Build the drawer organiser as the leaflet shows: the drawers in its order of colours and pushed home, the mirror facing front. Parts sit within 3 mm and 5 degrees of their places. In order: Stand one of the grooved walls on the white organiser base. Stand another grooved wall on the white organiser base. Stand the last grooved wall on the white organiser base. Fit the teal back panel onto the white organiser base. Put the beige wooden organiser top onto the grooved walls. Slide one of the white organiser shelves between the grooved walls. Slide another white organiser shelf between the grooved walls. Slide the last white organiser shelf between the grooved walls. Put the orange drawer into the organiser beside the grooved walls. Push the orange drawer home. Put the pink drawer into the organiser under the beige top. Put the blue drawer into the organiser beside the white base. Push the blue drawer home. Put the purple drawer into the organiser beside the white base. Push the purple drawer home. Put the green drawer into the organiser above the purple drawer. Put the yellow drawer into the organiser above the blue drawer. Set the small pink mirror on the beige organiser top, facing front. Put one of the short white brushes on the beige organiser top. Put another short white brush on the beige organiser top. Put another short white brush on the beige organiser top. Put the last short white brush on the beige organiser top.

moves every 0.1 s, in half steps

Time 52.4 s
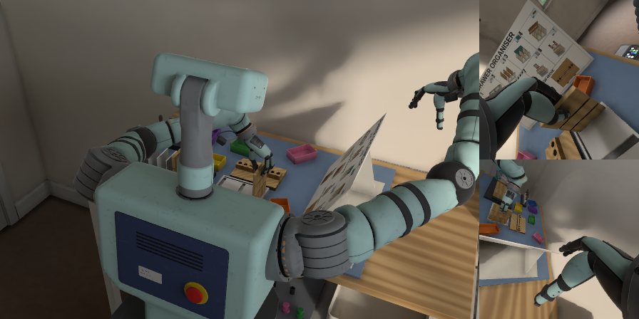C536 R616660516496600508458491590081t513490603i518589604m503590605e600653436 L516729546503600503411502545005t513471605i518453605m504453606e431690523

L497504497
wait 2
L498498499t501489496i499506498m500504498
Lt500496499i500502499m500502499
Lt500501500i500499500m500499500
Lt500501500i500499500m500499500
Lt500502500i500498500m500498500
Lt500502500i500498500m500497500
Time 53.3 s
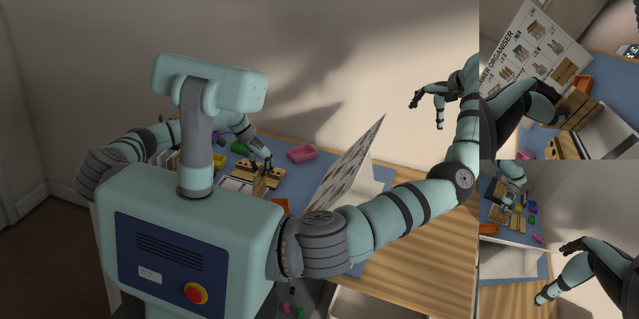C536 R616660516496600508458491590081t513490603i518589604m503590605e600653436 L516729546503600503411502545009t513473605i518451605m504451606e431690523

Lt500505500i500494500m500493500
Lt500505500i500494500m500493500
Li500495500m500495499
hold
hold
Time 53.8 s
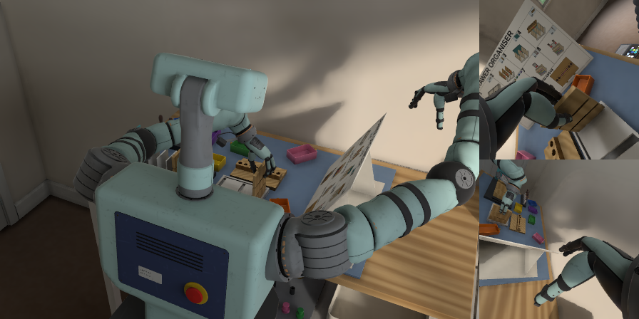C536 R616660516496600508458491590081t513490603i518589604m503590605e600653436 L516729546503600503411502545021t512478605i518445605m504444605e431690523

Lt501500500
hold
L499488497
L499478497
L496468499
L494460500
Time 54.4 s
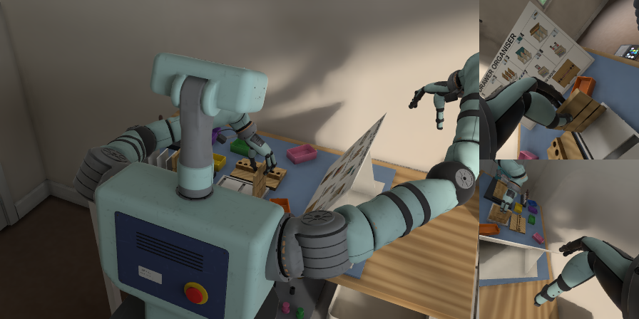C536 R616660516496600508458491590081t513490603i518589604m503590605e600653436 L516727546503600503411502545021t513478605i518444605m504444605e430688524

L484462503
L470464508
L440460521497498501500
L412456528
L393466534t499500500
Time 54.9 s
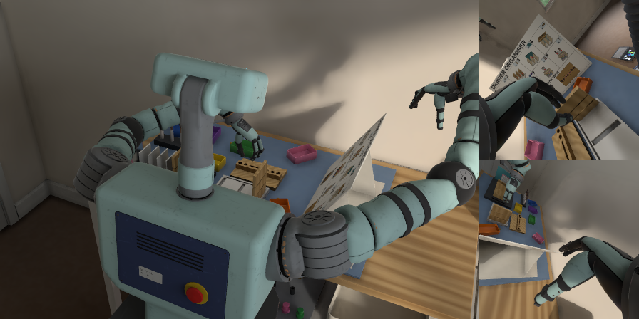C536 R616660516496600508458491590081t513490603i518589604m503590605e600653436 L506716550503600503410502544021t513478605i518444605m504444605e420683525

L382480539497498501500
L380492540497498503500
L382504541
L389518539499500504500
L400530533499498504500
